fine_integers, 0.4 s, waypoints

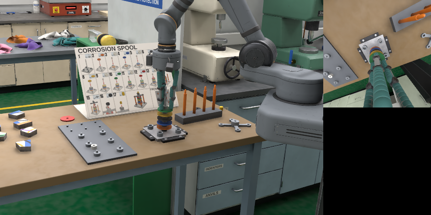R 519 -67 914, -1 0 -100, -33 -94 0, 28. Camera -2 1298 1401, 35 -88 -32, -93 -37 3
51884,-6736,91411,-30948,5222,192,2786

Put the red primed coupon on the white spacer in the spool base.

53185,-6451,103555,-30236,6455,-592,2789
